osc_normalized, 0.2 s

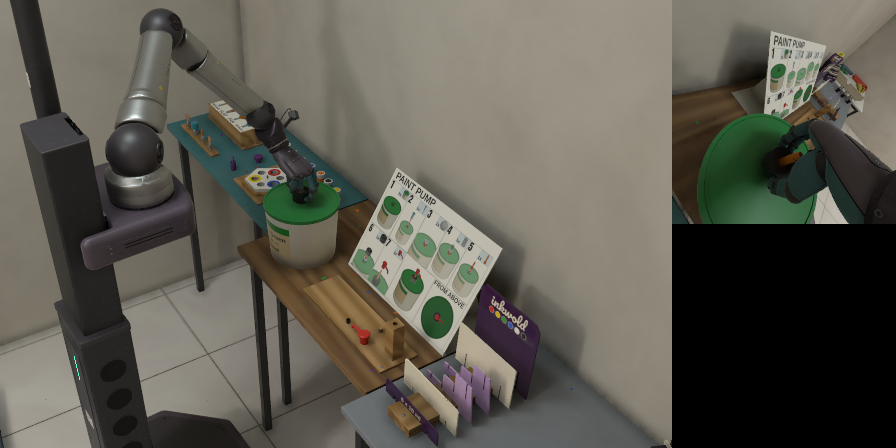R 535 117 193, 1 1 -100, 33 -94 0, 40, tips 16 17 125, 24 73 125, 6 72 125, -11 43 56, -22 41 51. Base. Camera -455 -1517 1439, 46 68 -58, 83 -56 0

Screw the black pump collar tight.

[-0.002, 0.007, -0.001, 0.001, 0.003, -0.617, 0.47, 0.000, 0.000, 0.000, 0.000, 0.000, 0.000, 0.000, 0.000, 0.000, 0.000, 0.000, 0.000, 0.000, 0.000, 0.000, 0.000, 0.000, 0.000]
